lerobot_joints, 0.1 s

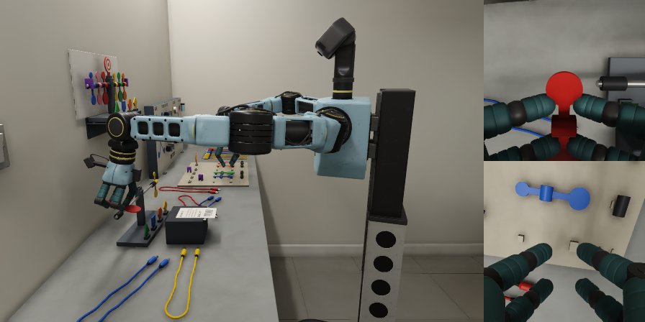R joints 99 40 -105 82 -82 82 11, 547 -218 100, 0 0 -100, -87 -49 0, 20, tips 19 -18 131, 19 18 131, -19 18 131, -19 -19 131. L joints 106 66 -107 70 -87 78 -72, 556 502 147, 20 5 -98, 26 -97 0, 11, tips 19 14 108, 19 -14 108, -19 -10 109, -19 10 109. Torso joints 694. Base. Camera -13 1138 470, 33 -91 -24, -94 -34 0
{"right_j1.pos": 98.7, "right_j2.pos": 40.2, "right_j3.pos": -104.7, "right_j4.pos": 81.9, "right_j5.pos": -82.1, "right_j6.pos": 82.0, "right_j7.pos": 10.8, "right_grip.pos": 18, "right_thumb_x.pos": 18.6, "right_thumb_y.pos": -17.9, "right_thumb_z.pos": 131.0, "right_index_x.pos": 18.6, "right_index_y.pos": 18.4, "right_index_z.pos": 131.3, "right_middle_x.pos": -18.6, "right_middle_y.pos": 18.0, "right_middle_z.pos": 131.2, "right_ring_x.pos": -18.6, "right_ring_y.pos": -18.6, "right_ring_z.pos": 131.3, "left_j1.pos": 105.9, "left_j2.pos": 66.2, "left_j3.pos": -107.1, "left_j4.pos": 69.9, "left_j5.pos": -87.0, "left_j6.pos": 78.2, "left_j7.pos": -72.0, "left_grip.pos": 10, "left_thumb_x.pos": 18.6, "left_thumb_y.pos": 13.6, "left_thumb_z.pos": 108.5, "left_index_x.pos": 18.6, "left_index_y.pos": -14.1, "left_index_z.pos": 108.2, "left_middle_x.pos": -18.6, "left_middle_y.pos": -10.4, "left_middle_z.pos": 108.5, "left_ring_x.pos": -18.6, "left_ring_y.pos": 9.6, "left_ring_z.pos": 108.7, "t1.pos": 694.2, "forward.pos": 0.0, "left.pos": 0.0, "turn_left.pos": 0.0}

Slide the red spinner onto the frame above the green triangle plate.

{"right_j1.pos": 98.7, "right_j2.pos": 40.3, "right_j3.pos": -104.7, "right_j4.pos": 81.9, "right_j5.pos": -82.1, "right_j6.pos": 82.0, "right_j7.pos": 10.8, "right_grip.pos": 17, "right_thumb_x.pos": 18.6, "right_thumb_y.pos": -17.6, "right_thumb_z.pos": 131.2, "right_index_x.pos": 18.6, "right_index_y.pos": 18.0, "right_index_z.pos": 131.6, "right_middle_x.pos": -18.6, "right_middle_y.pos": 17.6, "right_middle_z.pos": 131.5, "right_ring_x.pos": -18.6, "right_ring_y.pos": -18.4, "right_ring_z.pos": 131.3, "left_j1.pos": 105.6, "left_j2.pos": 65.9, "left_j3.pos": -107.1, "left_j4.pos": 69.5, "left_j5.pos": -86.9, "left_j6.pos": 77.8, "left_j7.pos": -72.1, "left_grip.pos": 0, "left_thumb_x.pos": 18.6, "left_thumb_y.pos": 10.3, "left_thumb_z.pos": 106.6, "left_index_x.pos": 18.6, "left_index_y.pos": -9.9, "left_index_z.pos": 105.8, "left_middle_x.pos": -18.6, "left_middle_y.pos": -3.6, "left_middle_z.pos": 103.7, "left_ring_x.pos": -18.6, "left_ring_y.pos": 2.7, "left_ring_z.pos": 103.8, "t1.pos": 694.2, "forward.pos": 0.0, "left.pos": 0.0, "turn_left.pos": 0.0}
